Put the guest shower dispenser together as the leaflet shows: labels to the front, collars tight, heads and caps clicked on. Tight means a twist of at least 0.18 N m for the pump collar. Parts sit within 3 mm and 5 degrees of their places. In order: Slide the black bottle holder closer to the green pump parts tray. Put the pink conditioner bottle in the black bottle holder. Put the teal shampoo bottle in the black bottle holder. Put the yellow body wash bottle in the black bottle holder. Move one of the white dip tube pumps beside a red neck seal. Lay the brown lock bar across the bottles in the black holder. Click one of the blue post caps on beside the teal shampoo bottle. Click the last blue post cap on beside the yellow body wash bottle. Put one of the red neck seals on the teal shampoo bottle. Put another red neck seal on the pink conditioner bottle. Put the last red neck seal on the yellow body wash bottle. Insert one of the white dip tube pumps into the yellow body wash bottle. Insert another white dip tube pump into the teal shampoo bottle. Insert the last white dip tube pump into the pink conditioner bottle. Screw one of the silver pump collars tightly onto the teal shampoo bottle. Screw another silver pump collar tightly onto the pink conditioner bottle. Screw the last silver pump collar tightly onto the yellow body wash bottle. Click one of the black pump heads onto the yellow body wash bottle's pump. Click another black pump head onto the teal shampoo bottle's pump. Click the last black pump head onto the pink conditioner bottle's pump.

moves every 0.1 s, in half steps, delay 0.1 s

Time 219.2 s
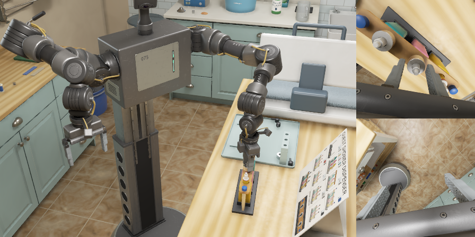C532 R422713523500600500420500440110e375625561 L564778587500600500542500409042e586684637

Re498500499 L500500500500376500500e500500500
L499500502500376500500e501504503
Re500500500 L500498500500376500500e501500503
Re500500500 L500500500499374502500e502500501
L500500500500376500500
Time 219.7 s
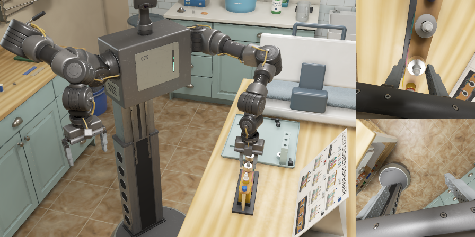C532 R422712523500600500420500440110e375625561 L564778586500600500600500493042e586684637

L499500502500374500500
L500500500500402500487e502510501
L502500501500448500500
L500498500500484500500
hold
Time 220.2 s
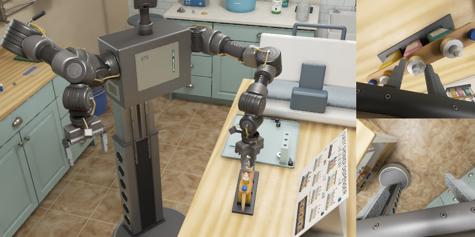C532 R422712523500600500420500440110e375625561 L564778587500600500582500557033e587686638

hold
L500500500
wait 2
L500500500500548500500
L500500500500598500500
L500500500500626500500e496472492
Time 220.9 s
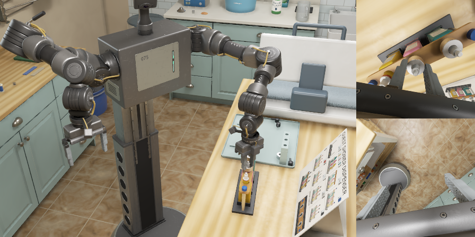C532 R422712523500600500420500440110e375625561 L564778587500600500592500539033e586684638

L500500500500626500500
L500502500500626500500e492468493
L499502502500626500500
L499502502500624500500
L498500499500626500500e485468488
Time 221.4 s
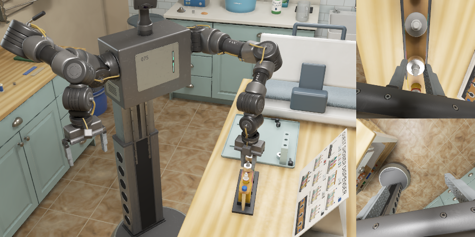C532 R422713523500600500420500440110e375625561 L564778587500600500577500436033e584677636

L500500500500626500500
L500502500500628500500
L500500500500626500500e493488495
L500500500500626500500e500500500
L500502500500626500500
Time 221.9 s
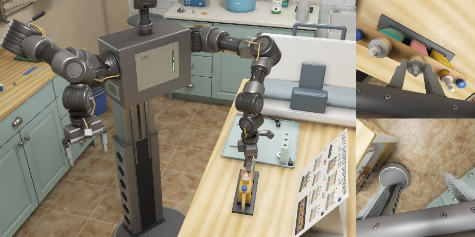C532 R422713523500600500420500440110e375625561 L564778587500600501469501405033e582672634

L500502500499626502500e502504501
L500502500499626502500e502506501
L500502500499628502500e505504504
L498502499497626501500e503500503
L498500499497628501500e498494499
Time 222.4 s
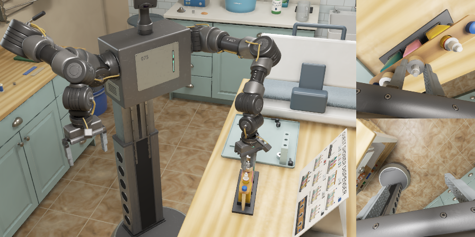C532 R422712523500600500420500440110e375625561 L564778587501600501404501474033e581672634

L500500500499626502500e500500500
L500500500502626501500e502506501
L500500500500626500500e502506501
L500500500500626500500e505504504
L500500500499626502500
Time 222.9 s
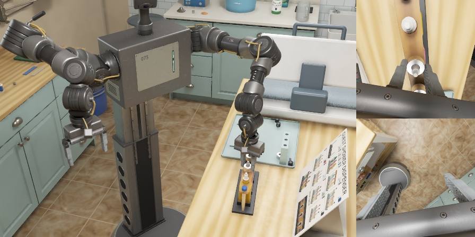C532 R422712523500600500420500440110e375625561 L564778587501600500432500573033e582672634

L500500500500628500500e500500500
L500500500500626500500
L500500500500618500500
L500500500500578500500
L498500499500534500500
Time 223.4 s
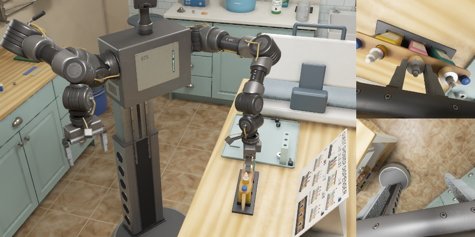C532 R422712523500600500420500440110e375625561 L564778587500600500529500596033e580670633

hold
hold
L500500500499500502515
L500500500499500502509
hold
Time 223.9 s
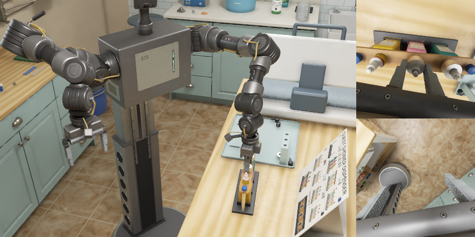C532 R422712523500600500420500440110e375625561 L564778587500600500536500593047e580670633

hold
L499500502498492499500
L499500502500456500500
L500500500500414500500
L502500501500390500500
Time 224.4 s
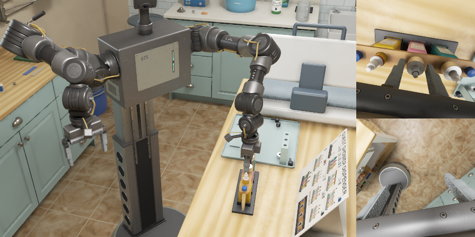C532 R422712523500600500420500440110e375625561 L564778587500600500517500599042e581672634

L502500501500386500500
L502500501500386500500
L500500500500384500500
L499500502500384500500
L500500500500386500500
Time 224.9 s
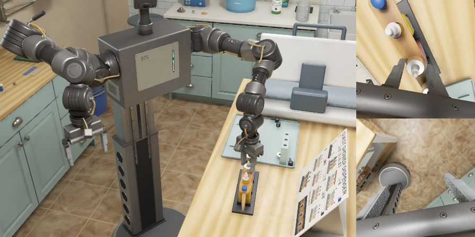C532 R422712523500600500420500440110e375625561 L564778587500600500427500568042e585679636

L500500500500386500500
L500500500500392500487
L500500500500430500500
L500500500500470500500
hold
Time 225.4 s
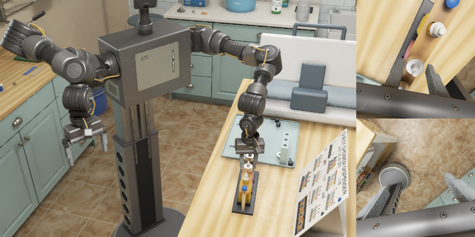C532 R422712523500600500420500440110e375625561 L564778587500600500400500495034e586684637

hold
hold
hold
hold
L500500500500548500500e496480494
L500500500500596500500
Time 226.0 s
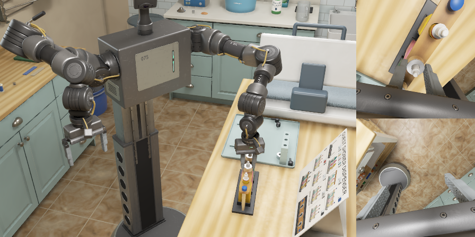C532 R422712523500600500420500440110e375625561 L564778587500600500400500503033e586683637

L497500501500624500500
L497500501500620500500
L500500500500592500500
L500500500500560500500
L500500500500540500500
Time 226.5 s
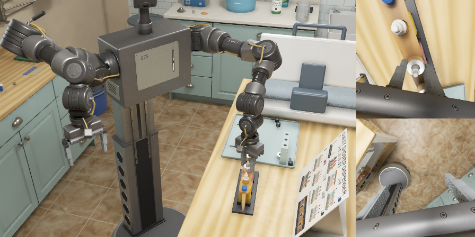C532 R422713523500600500420500440110e375625560 L564778587500600500437500578033e584677635

L500500500500536500500
L500500500500536500500
L500500500500536500500
L500500500500536500500
L500500500500538500500
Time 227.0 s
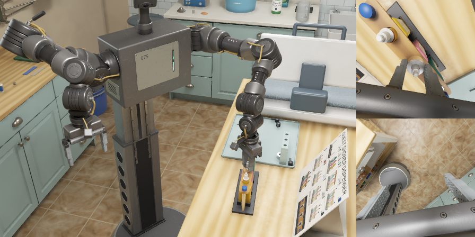C532 R422712523500600500420500440110e375624560 L564778587500600500465500594033e583675635

L500500500500538500500
L500500500498536499500
L500500500500494500500
hold
hold
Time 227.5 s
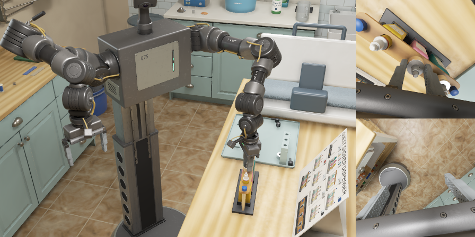C532 R422712523500600500420500440110e375625560 L564778586500600500475500597034e583675634

hold
hold
L499500502500514500500
L499500502500526500514
L499500502500522500508
hold
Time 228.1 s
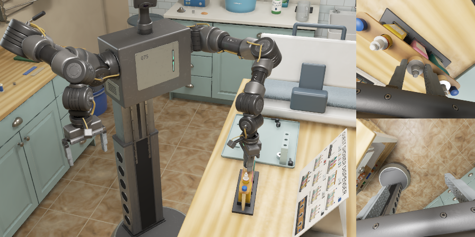C532 R422712523500600500420500440110e375624560 L564779587500600500486500599048e582674634

L500498500500502500500
hold
hold
hold
L502482501500498500500
L505462504500494500508
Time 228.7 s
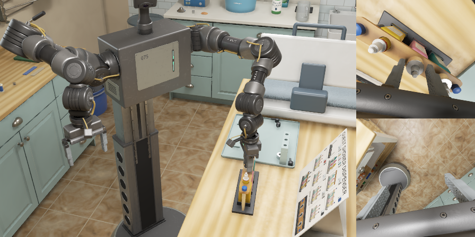C532 R422713522500600500420500440110e375625560 L564776587500600500486500599041e582673634

L511440517499474504500
L519434537498454510500
L533436556495436513500
L544450573493424514500
L552474585490420516500
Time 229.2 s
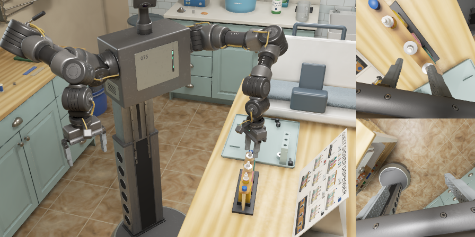C532 R422713522500600500420500440110e375625560 L570763596493600495448501585049e595666651

L557490591489420513500
L558498591487420512500e563516644
L560500592488418510500e550516645
L562500593487418508500e537516650
L562500593485418505500
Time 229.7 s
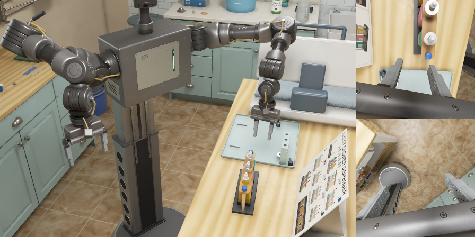C532 R422713523500600500420500440110e375625560 L585762619493597478405500531049e610670687

L558508587482420502500
L556520580483420500500
L550540569484420496500
L544558556485420495500
L534580542486420493500e502546511
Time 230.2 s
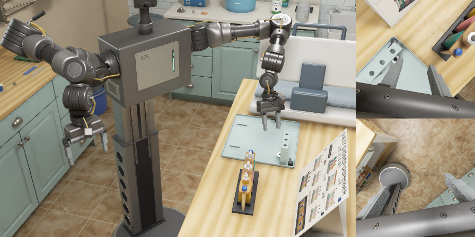C532 R422712523500600500420500440110e375625561 L598768638514593466407500462049e611679713

L531594532486420491500
L526602528487420489500
L525604526490424488500
L519582518493446491500
L514554507496470494500
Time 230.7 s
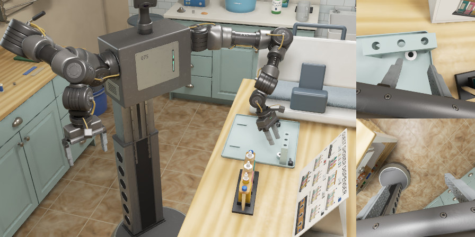C532 R422713522500600500420500440110e375625561 L605793645542587475450499413049e612693703

L510532502499486496500
L504520499501492498500
L503510499
hold
L500500500
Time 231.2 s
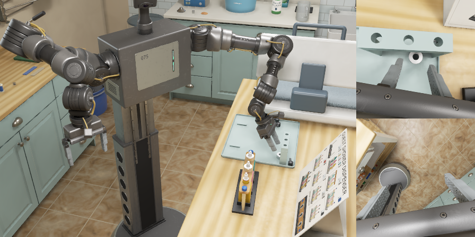C532 R422712523500600500420500440110e375625560 L607797645544587478455500411049e611697699

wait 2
L508516495
L518534492498500499500e494528511
L520542490e495530509
L520538492e494526504
L518532492
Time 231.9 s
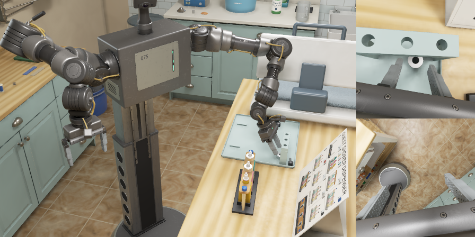C532 R422712523500600500420500440110e375624560 L610803644545587477455500411049e610702700

L513526494
L508514496
hold
L500500500
L500500500500500500473
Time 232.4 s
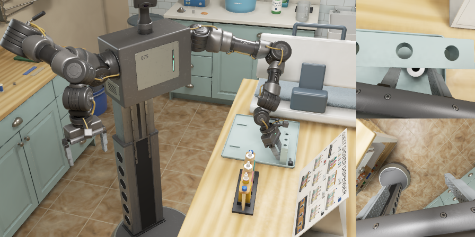C532 R422712523500600500420500440110e375624560 L612807643545587477455500411049e610704700

hold
hold
hold
hold
hold
L491486501
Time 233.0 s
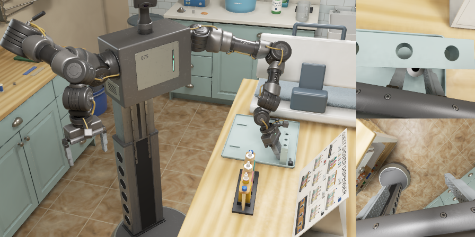C532 R422712523500600500420500440110e375624560 L612808643545587477455500411032e610704700

L480470501500502500500
L466450488500506500500
L453440470500510500500
L439424450501514498500
L432416441503518499500e500456411
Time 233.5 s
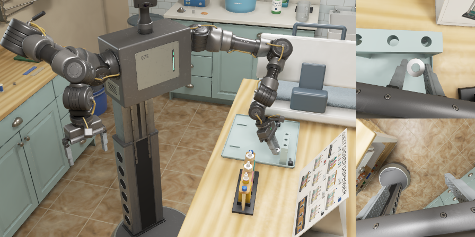C532 R422712523500600500420500440110e375624560 L603795638543586474449499414032e610699695

L426412435502520501500e491446395
L428412434502520501500e482438389
L430418430501518498500e474430378
L434424425501518498500e463418378
Re500500500 L442438413500520500500e460430398
